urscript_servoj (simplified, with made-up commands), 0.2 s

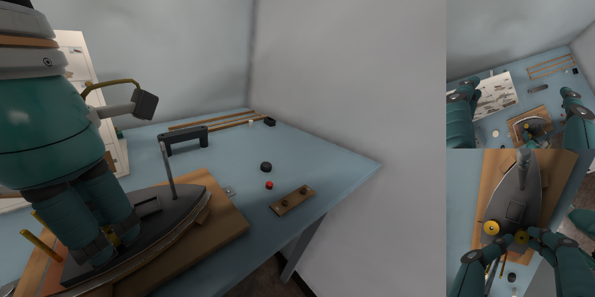R joints 120 17 -102 103 -78 58 61, 305 98 68, -1 1 -100, -73 -69 0, 22, tips 0 -20 145, 12 19 147, -12 19 147. L joints 116 69 -68 99 -88 89 -32, 539 183 403, 50 -6 -86, -1 -100 6, 126, tips 0 75 145, 12 -74 147, -12 -74 147. Torso joints 471. Base. Head -8 32. Camera 196 -12 224, 84 -12 -53, -14 -99 0
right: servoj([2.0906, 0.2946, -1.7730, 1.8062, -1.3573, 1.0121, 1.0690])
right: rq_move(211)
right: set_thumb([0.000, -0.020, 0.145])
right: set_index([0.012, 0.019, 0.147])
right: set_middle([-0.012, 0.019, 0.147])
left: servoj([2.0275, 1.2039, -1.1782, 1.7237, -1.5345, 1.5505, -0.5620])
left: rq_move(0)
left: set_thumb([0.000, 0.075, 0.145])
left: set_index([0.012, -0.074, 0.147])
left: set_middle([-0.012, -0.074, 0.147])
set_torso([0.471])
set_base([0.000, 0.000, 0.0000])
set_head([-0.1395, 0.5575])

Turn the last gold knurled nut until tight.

right: servoj([2.0933, 0.2885, -1.7741, 1.7981, -1.3480, 1.0188, 1.0895])
right: rq_move(227)
right: set_thumb([0.000, -0.015, 0.145])
right: set_index([0.012, 0.016, 0.146])
right: set_middle([-0.012, 0.014, 0.147])
set_base([0.000, 0.000, 0.0002])
set_head([-0.1412, 0.5558])
